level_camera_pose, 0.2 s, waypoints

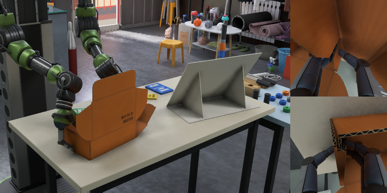R -236 729 1273, 31 95 -6, 63 -16 76, 24, tips 0 -18 143, 12 26 145, -12 21 146. L -54 712 1424, 13 78 -61, 81 27 52, 0, tips 0 6 144, 12 -7 147, -12 -7 146. Base. Camera 1555, 1 38 92, 100 -3 0
R441682568531595494563484576024t500500500i500500500m500500500 L487678606513578439581527552000t500500500i500500500m500500500 B500500500

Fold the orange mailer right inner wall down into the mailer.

R441683568532595495562483576004t500513497i500494499m500489497 L486679606513579439581527552000t500487495i500528481m500523486
